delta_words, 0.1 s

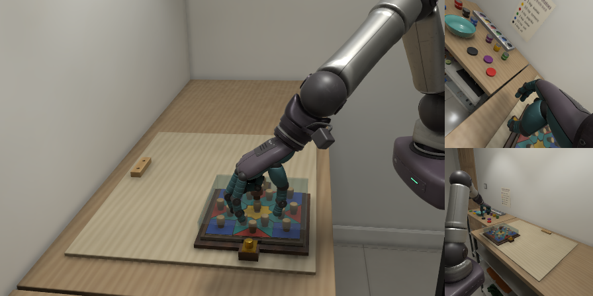R 47 463 775, 0 100 0, -99 0 -10, 50, tips 15 14 124, 24 80 126, 6 79 125, -10 40 66, -22 39 59. Base. Camera 626, -2 40 92, 100 4 0

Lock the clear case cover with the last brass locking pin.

done
